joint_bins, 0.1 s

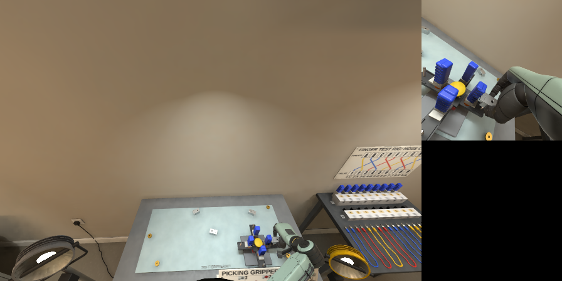R joints 53 10 83 34 -73 -60, 479 -327 152, 3 2 -100, 100 6 3, 9, tips 20 38 148, 21 77 149, 8 54 76, -13 51 68. Torso joints 835. Base. Camera 117 6 1070, 80 5 -60, 7 -100 0

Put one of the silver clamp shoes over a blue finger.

128 128 127 128 129 127 0 128 128 128 128 128 128 128 128 128 128 128 128 128 128 128 128
